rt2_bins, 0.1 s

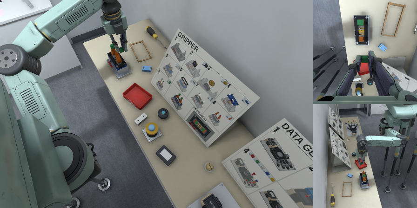R 553 403 201, 2 -3 -100, 100 -2 2, 18. Base. Camera 370 -206 784, 25 42 -87, 86 -51 0

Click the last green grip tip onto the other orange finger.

0 125 140 124 128 128 128 239 128 128 128
